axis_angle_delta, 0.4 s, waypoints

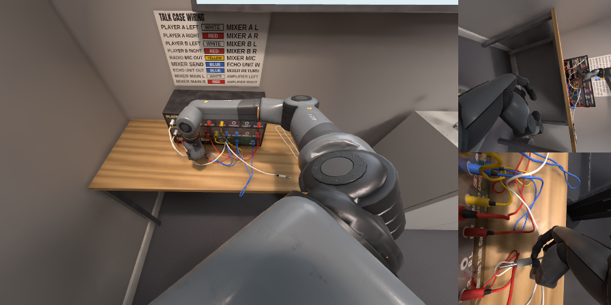R 570 -152 890, 64 25 -73, -71 -17 -68, 0, tips 15 37 108, 24 51 109, 6 45 63, -14 43 56. L 84 144 738, 21 -96 20, -87 -9 49, 12, tips 17 -26 108, 26 -66 109, 6 -44 75, -13 -40 67. Base. Head -35 52. Camera 111 -43 1445, 50 -36 -79, -58 -82 0

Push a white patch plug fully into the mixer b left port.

right position: 0.5 -0.4 2.0; rotation: 0.54 0.51 -0.67 4.4; thumb: 0.3 0.6 -0.3; index: 0.0 -0.6 -0.4; middle: 0.0 0.0 0.1; ring: 0.0 0.0 0.0
left position: 0.0 0.0 0.0; gripper: 1.2; thumb: 0.0 0.0 0.0; index: 0.0 -0.1 0.0; middle: 0.0 0.0 0.0; ring: 0.0 0.0 0.0
base: 0.0 0.0 0.0
